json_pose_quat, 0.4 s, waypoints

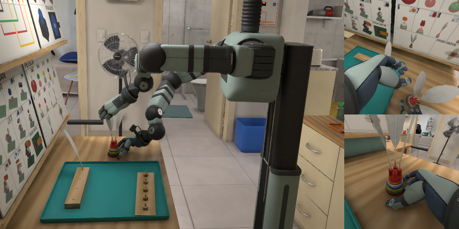R 528 -109 810, 65 28 -71, 39 -92 0, 44, tips 15 1 105, 13 79 106, 5 36 62, -8 34 56. L 559 -36 1000, 42 -63 -65, -63 -72 28, 19, tips 12 -23 105, 20 -54 106, 5 -55 106, -8 -34 55. Base. Camera 325 1257 1364, -1 -96 -27, -100 0 4
{"right": {"position": [0.528, -0.109, 0.810], "rotation": [0.077, -0.905, -0.184, -0.376], "gripper": 0.044, "thumb": [0.015, 0.001, 0.105], "index": [0.013, 0.079, 0.106], "middle": [0.005, 0.036, 0.062], "ring": [-0.008, 0.034, 0.056]}, "left": {"position": [0.559, -0.036, 1.000], "rotation": [0.262, 0.869, -0.266, 0.323], "gripper": 0.019, "thumb": [0.012, -0.023, 0.105], "index": [0.020, -0.054, 0.106], "middle": [0.005, -0.055, 0.106], "ring": [-0.008, -0.034, 0.055]}, "base": [0.000, 0.000, 0.000]}

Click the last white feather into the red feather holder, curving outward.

{"right": {"position": [0.532, -0.113, 0.808], "rotation": [0.136, -0.866, -0.324, -0.357], "gripper": 0.027, "thumb": [0.014, 0.012, 0.105], "index": [0.013, 0.066, 0.106], "middle": [0.005, 0.036, 0.058], "ring": [-0.008, 0.034, 0.052]}, "left": {"position": [0.597, 0.038, 1.008], "rotation": [0.304, 0.845, -0.345, 0.273], "ring": [-0.008, -0.034, 0.054]}}
